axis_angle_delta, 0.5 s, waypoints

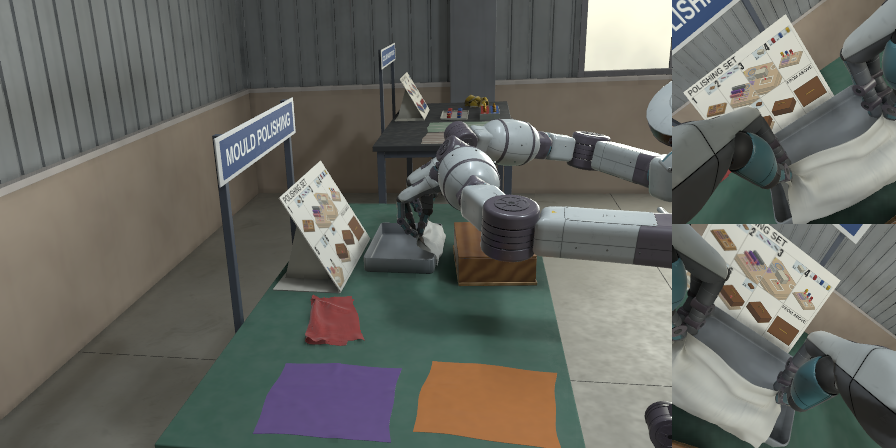R 815 -436 107, -1 0 -100, 100 -1 0, 0, tips 21 48 154, 32 62 155, 6 61 155. L 818 -247 109, 0 0 -100, -100 1 0, 0, tips 20 -47 154, 25 -64 155, 6 -60 153. Base. Camera 627 1549 733, 22 -92 -31, -98 -21 -6

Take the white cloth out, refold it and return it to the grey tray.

right position: 3.8 0.0 -3.1; rotation: -0.38 -0.88 -0.27 0.2; thumb: 0.3 2.8 -1.1; index: -0.3 -1.6 -0.7; middle: 0.1 -0.9 -0.5
left position: 3.8 -0.1 -3.1; rotation: -0.52 -0.84 0.14 0.3; gripper: 0.1; thumb: 0.4 -2.8 -1.1; index: 0.4 2.0 -0.8; middle: 0.1 0.6 -0.3
base: 0.0 0.0 0.0
